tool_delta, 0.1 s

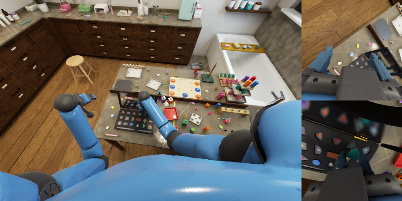R -42 796 392, 0 100 0, 93 0 37, 32. L -383 558 342, -21 83 52, 81 -15 56, 94. Base. Camera 864, 0 84 53, 100 0 0

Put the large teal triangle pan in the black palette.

R501497503501500500496 L500501500 B500500500
